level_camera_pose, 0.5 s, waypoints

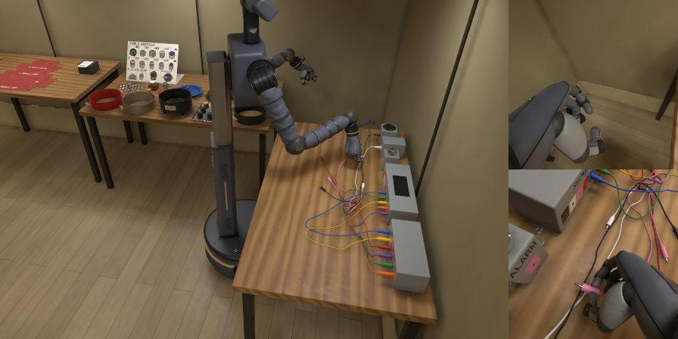R 517 1140 1604, 38 88 28, -18 37 -91, 1, tips 18 34 106, 19 56 108, 6 45 64, -10 43 57, -22 41 52. L 320 1008 2174, 18 94 -29, -84 0 -55, 12, tips 17 -27 107, 17 -66 108, 6 -44 74, -10 -40 66, -21 -39 60. Base. Camera 2032, -1 60 80, 100 1 0
R629785651538588528482537409001t500500500i500500500m500500500r500500500l500500500 L580752794518594471416500445012t500500500i500500500m500500500r500500500l500500500 B500500500

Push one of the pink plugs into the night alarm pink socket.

R631786651539588528479538410001t500504498i500496498m500500501r500500501l501500500
